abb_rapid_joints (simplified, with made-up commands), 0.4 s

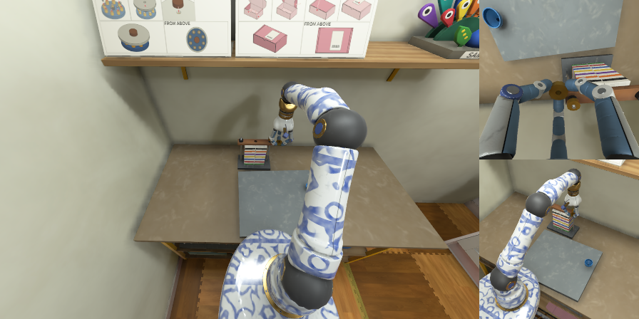R joints 16 37 21 73 -13 72 -50, 605 -34 242, 0 0 -100, 58 82 0, 24, tips 0 -20 146, 17 9 146, -18 9 146. Torso joints 574. Base. Camera 18 152 776, 66 1 -75, 1 -100 0
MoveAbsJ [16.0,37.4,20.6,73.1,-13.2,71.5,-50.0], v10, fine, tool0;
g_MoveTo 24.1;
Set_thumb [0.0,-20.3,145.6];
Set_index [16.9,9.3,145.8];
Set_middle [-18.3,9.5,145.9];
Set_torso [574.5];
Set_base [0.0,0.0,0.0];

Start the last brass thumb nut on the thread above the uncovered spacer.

MoveAbsJ [13.2,41.0,26.1,68.3,-17.7,74.2,-69.9], v150, fine, tool0;
g_MoveTo 9.4;
Set_thumb [0.0,-13.4,142.6];
Set_index [8.8,3.4,141.8];
Set_middle [-10.1,3.8,141.9];
Set_base [0.0,-0.1,0.0];
